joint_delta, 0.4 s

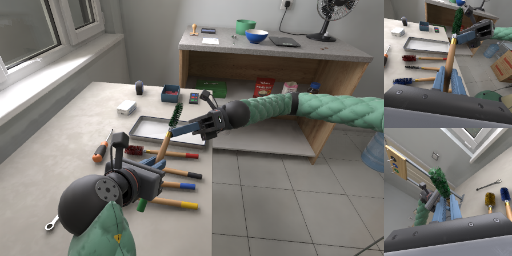R joints 52 52 -51 122 25 -22 86, 796 -116 239, 73 68 3, 54 -55 -64, 11. L joints 71 33 -62 91 -57 63 -53, 821 -37 199, -16 -89 -42, -98 18 0, 16. Torso joints 493. Camera 680 308 577, 14 -79 -59, -98 -20 4

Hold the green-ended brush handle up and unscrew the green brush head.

R615531328370444938343489 L498499503498505503493484
